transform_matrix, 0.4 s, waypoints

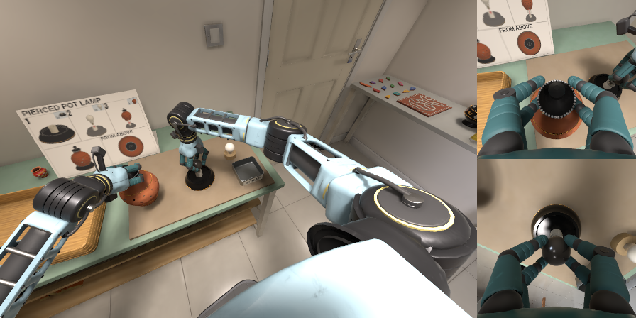R 576 -144 109, 0 -1 -100, 40 -92 0, 22, tips 19 -20 130, 19 19 131, -19 19 131, -19 -20 131. L 584 63 197, 71 -33 -62, -42 -91 0, 32, tips 19 24 131, 19 -24 131, -19 -28 132, -19 28 132. Base. Camera 121 -43 629, 55 -37 -75, -55 -83 0
right matrix: 0.916 0.401 -0.001 0.576 0.401 -0.916 -0.006 -0.144 -0.003 0.005 -1.000 0.109; gripper: 0.022; thumb: 0.019 -0.020 0.130; index: 0.019 0.019 0.131; middle: -0.019 0.019 0.131; ring: -0.019 -0.020 0.131
left matrix: 0.566 -0.424 0.707 0.584 -0.262 -0.906 -0.333 0.063 0.782 0.004 -0.624 0.197; gripper: 0.032; thumb: 0.019 0.024 0.131; index: 0.019 -0.024 0.131; middle: -0.019 -0.028 0.132; ring: -0.019 0.028 0.132
base: 0.000 0.000 0.000

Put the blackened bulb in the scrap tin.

right matrix: 0.355 0.935 0.001 0.576 0.935 -0.355 -0.005 -0.145 -0.004 0.003 -1.000 0.111; gripper: 0.007; thumb: 0.018 -0.006 0.125; index: 0.019 -0.004 0.121; middle: -0.019 -0.006 0.120; ring: -0.019 0.004 0.120
left matrix: 0.566 -0.424 0.707 0.583 -0.262 -0.906 -0.333 0.063 0.781 0.004 -0.624 0.198; middle: -0.019 0.013 0.114; ring: -0.019 -0.013 0.113
